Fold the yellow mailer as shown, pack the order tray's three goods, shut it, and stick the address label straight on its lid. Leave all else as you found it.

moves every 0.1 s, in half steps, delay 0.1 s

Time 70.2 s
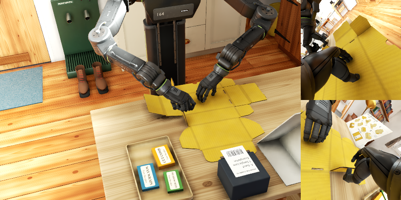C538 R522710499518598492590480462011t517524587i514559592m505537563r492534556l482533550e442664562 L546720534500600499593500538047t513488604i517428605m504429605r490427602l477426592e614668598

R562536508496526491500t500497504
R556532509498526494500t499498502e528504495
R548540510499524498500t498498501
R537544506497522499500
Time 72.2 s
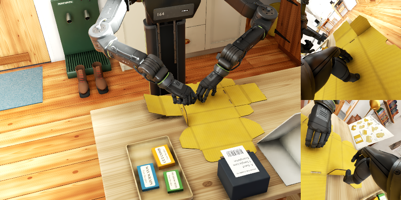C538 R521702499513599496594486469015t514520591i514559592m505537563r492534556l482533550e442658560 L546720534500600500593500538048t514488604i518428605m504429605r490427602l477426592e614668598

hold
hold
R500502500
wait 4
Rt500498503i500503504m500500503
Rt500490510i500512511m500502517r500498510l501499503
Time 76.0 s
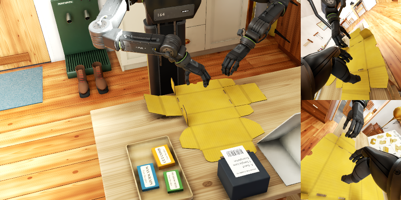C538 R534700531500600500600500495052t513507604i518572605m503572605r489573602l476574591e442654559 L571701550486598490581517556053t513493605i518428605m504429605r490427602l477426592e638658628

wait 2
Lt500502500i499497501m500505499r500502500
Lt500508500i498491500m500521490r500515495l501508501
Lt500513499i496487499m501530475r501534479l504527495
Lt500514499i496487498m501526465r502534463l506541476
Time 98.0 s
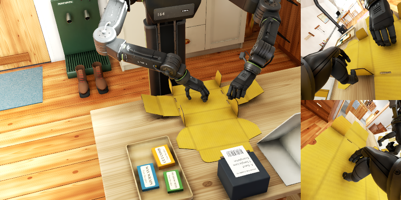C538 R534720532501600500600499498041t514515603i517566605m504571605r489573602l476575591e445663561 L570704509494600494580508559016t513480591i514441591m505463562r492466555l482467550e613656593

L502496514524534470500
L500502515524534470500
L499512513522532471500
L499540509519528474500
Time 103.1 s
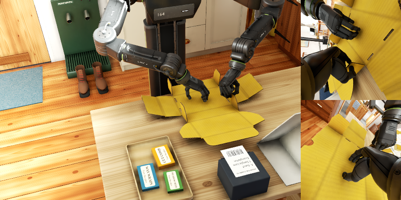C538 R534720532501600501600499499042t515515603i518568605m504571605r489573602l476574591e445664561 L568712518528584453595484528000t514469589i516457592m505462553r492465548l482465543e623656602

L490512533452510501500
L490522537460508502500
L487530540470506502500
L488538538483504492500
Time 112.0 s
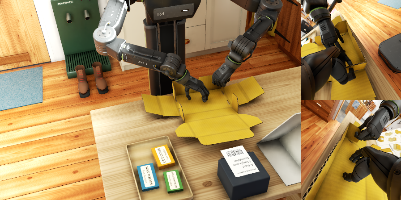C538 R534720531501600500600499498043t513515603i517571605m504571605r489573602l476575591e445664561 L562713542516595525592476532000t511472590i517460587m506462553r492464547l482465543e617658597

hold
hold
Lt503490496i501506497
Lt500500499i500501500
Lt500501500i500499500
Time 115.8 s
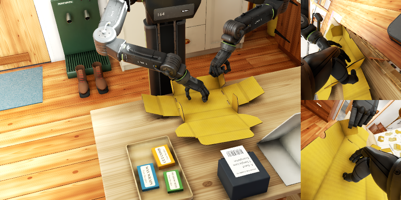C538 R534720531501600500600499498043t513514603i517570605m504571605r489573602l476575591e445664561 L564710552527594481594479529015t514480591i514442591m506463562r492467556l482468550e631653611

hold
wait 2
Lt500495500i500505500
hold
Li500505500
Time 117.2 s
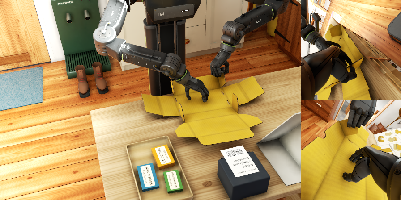C538 R534720531501600500600499498043t513514603i517570605m504571605r489573602l476575591e445664561 L563710552527594480594479528000t515471591i516456592m506463562r492467556l482468550e631653611

Lt500497497i500504497
Lt501490493i502510492m500500498r500500498l500500498
Lt503484489i504516488m500500497r500500497
Lt503483489i504516487l501500498
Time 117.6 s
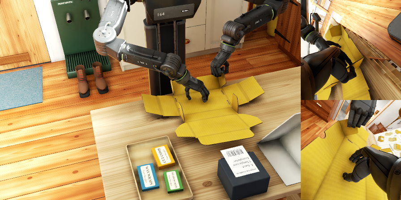C538 R534720531501600500600499498043t513514603i517570605m504571605r489573602l476575591e445664561 L563710552527594480594479528000t515470590i516456591m506463561r492467555l482468549e631653612

Lt502482489i504517487m500500497r500500497l501500498
hold
Lm500500497r500500498l500500498
Lr500500498l500500498
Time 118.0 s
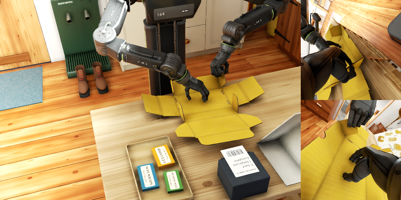C538 R534720531501600500600499498043t513514603i517570605m504571605r489573602l476574591e445664561 L563710552527594480594479528000t515469590i516456592m506463557r492467551l483468546e631653612

hold
L499500498504498498500m500500498r500500498l500499498
L497500482516496502500
L494502466528496505500e470492456
L496504456538496508500m500499498r499499499l500499499
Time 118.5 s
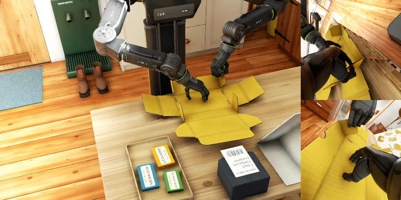C538 R534720531501600500600499498043t513514603i517570605m503571605r489573602l476574591e445664561 L563710551526595485594479528000t514469590i516457591m506463555r492467549l482467544e629653608

L500508454543494508500
L503512455544494507500
L503518457543494508500
L501524456535494507500t504483490r500499499l500499499
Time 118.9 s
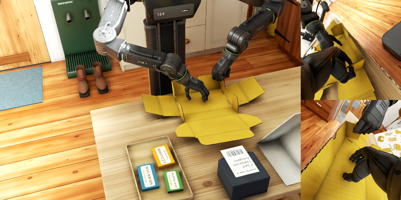C538 R534720531501600500600499498043t513514603i517570605m503571605r489573602l476575591e445664561 L563711544522597509594477525000t513469590i516457591m506462553r491466548l482466543e621654599

L499530457526494504500
L500526470
hold
Lt506482489i503515489r500499500
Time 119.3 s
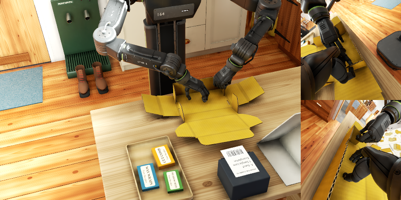C538 R534720531501600500600499498043t513514603i517570605m503571605r489573602l476574591e445664561 L563714539518595524594476524000t512470590i516458590m506462553r492465547l482465542e615656594

hold
hold
R496470502501502502500
R496426502503508501500 L500508496
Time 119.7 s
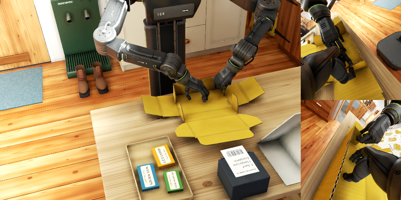C538 R534720532501600500600499498044t512514604i517571605m503571605r489573602l476575591e444663561 L563714539518595524594476525000t512471590i517459590m506462553r492464547l482465542e614656594

R502402506503522497500e477446492
R507408517508534492500t500497500i500501500m500501500 Li503513491
R512432523509542490500t500498500
R515450526511544489500
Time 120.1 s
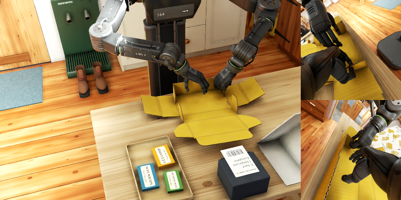C538 R534708532502600502599498488051t513508604i517571605m503571605r489573602l476575591e441657560 L563714538518595524594476525000t513471590i517459590m506462553r492464547l482465542e614656594

R517462525512546488500
R517468525514546487500
R517474523514546487500
R514482522517546488500
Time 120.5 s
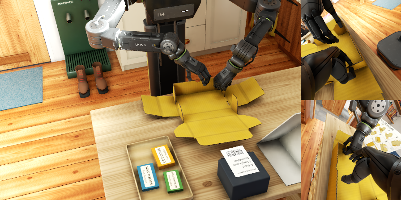C538 R537700537511599508591493459052t512507604i517572605m503572605r489573602l476575591e439654561 L563714538518595524594476525000t512471590i516459590m506462553r492464547l482465542e614656594

R514490522519544488500
R514498522521544487500
R513504521521542487500
R512506519521542487500 Lt507481489
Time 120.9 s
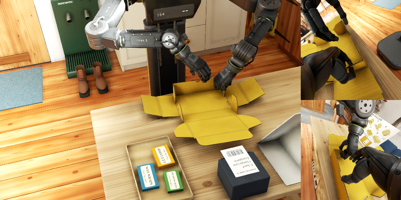C538 R540698541520597514576493436052t512507604i517572605m503572605r489573602l476575591e438657561 L563714538518595524594476525000t512471590i516459590m506462553r492464547l482465542e614656594

R512510519522542486500
R512512519522542486500
R513514521522542486500e511530506
R512512519521540487500
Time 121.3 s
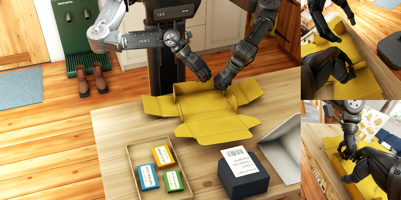C538 R542700544532593520558498418053t512507604i517572605m503572605r489573602l476575591e439663562 L563714538518595524594476525000t513471590i516459590m506462553r492464547l482465542e614656594

R508508514516528491500
hold
R502502504504506498500
hold
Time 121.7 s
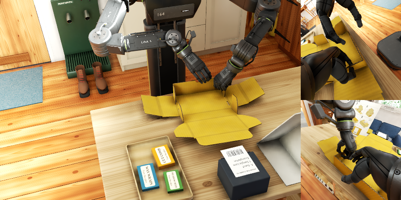C538 R544701546540589522545502411053t512507604i517572605m503572605r489573602l476575591e440665563 L563714538518595524594476525000t513471590i516459590m506462553r492464547l482465542e614656594

hold
hold
R498506501t500506500i500495500m500495500r500495500l500494500 Lt507480488i503513492
R500514500
R500518500t500506500i500495500m500495500r500495500l500495500
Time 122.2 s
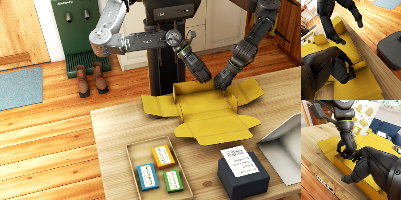C538 R544701546540589522544502410047t513509604i517569605m503570605r490570602l477571592e440666563 L563714538518595524594476525000t513471590i516459590m506462553r492464547l482465542e614656594

R500520500t500504500i500495500m500495500r500495500l500494500
R499520498500502500500t500504500i500495500m500495500r500495500l500494500
R499520498t500504500i500495500m500496500r500495500l500495500
R500520500t500504500i500495500m500496500r500495500l500495500
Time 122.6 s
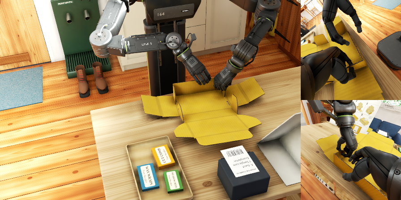C538 R544705546540589522544503410035t513515604i517563605m504563605r490564602l476563592e441668564 L563714538518595524594476525000t513471590i516459590m506462553r492464547l482465542e614656594

R500520500t500504500i500495500m500496500r500495500l500494500
R500520500t500503500i500495500m500496500r500495500l501495500
R500520500t500504500i500495500m500496500r500495500l501495500
R500514500t500504500i500495500m500496500r500495500l500495500
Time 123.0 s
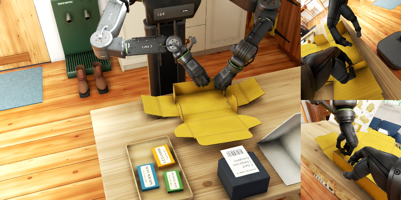C538 R544708545540589522543503410027t513519604i517558605m504559605r490559602l477558592e441669564 L563714538518595524594476525000t513471590i516459590m506462553r492464547l482465542e614656594

Rt500504500i500495500m500496500r500495500l500495500
Rt500504500i500495500m500496500r500495500l500495500
Rt500504500i500495500m500496500r500495500l500495500
Rt500504500i500499500m500496500r500495500l500495500
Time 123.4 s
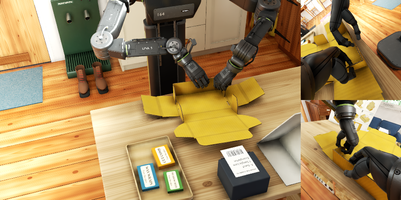C538 R544710545540589522543502410016t513524604i517552606m504553605r490551602l477551592e441670565 L563714538518595524594476525000t513471590i516459590m506462553r492464547l482465542e614656594

Rt500504500m500496500r500495500l500495500
Rt500504500m500496500r500494500l500496500
Rt500504500m500496500r500495500
Rt500505500m500495500 Lt508480487i503512492
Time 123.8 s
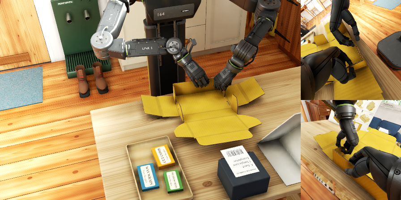C538 R544710545540589522543502410010t513528604i517552606m504549605r489546602l476545592e441670565 L563714538518595524594476525000t513471590i516459590m506462553r492464547l482465542e614656594

Rt500505500m499500500
Rt500505500m500501500
Rt500505500
R499506503t500508497i500493498m500496499r500499499
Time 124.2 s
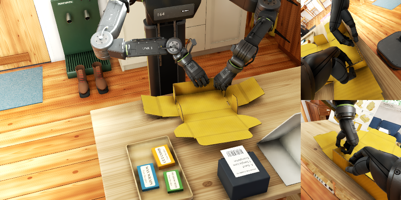C538 R544710545540589522543502410003t513534605i517552606m503548605r489543603l477544592e441670565 L563714538518595524594476525000t513471590i516459590m506462553r492464547l482465542e614656594

R499510503t502521489i500486495m500492497r500497498
R498510501t503526485i499483493m501490496r501496498
R499508503t504527482i499482491m501491495r501496498
Rt504530480i499480491m501490495r501496498 Li503512493
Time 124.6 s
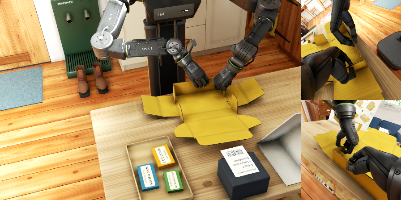C538 R544710545540589521543502410000t514538603i517549605m504546605r490542602l477544592e441671565 L563714538518595524594476525000t513471590i516459590m506462553r492464547l482465542e614656594

Rt504532476i499479489m500489494r501495498
R499506503i499479490r501496498
Rt503532477i499479490
hold
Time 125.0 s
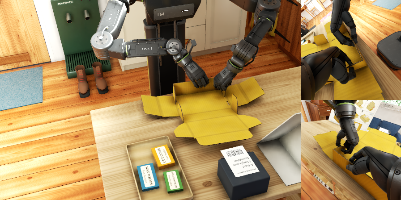C538 R545710545540589521543502410000t515539603i517549605m502545604r490542601l477544592e441671565 L563714538518595524594476525000t513471590i516459590m506462553r492464547l482465542e614656594

hold
Lt504489495i501506497
Lt500499500i500501500
Lt500501500i500499500
Lt500502500i499498501
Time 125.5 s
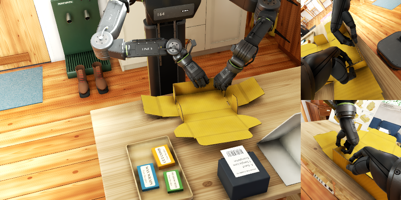C538 R544710545540589521543502410000t515538603i518549605m501545604r490542601l477544592e441671565 L563714538518595524594476525000t513472590i517459590m506462553r492464547l482465542e614656594

L501504502500500500500t500502500i499497501
Lt500503500i499497500
Lt500508500i498488500m500501503r500500501l500501503
Lt500509500i498486500r500502505
